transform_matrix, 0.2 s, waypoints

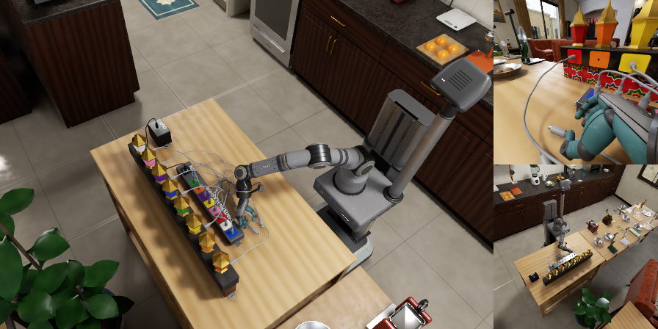R 555 -68 32, -19 66 -73, 98 21 -7, 13, tips 14 21 91, 15 57 92, 5 36 62. Base. Camera 1063 494 1444, -38 -47 -80, -82 57 5
matrix: -0.107 0.976 -0.192 0.555 0.721 0.209 0.660 -0.068 0.684 -0.068 -0.726 0.032; gripper: 0.013; thumb: 0.014 0.021 0.091; index: 0.015 0.057 0.092; middle: 0.005 0.036 0.062
base: 0.000 0.000 0.000

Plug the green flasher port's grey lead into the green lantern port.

matrix: -0.107 0.976 -0.192 0.552 0.721 0.209 0.660 -0.059 0.684 -0.068 -0.726 0.022; gripper: 0.011; thumb: 0.014 0.023 0.091; index: 0.015 0.055 0.092; middle: 0.006 0.037 0.062
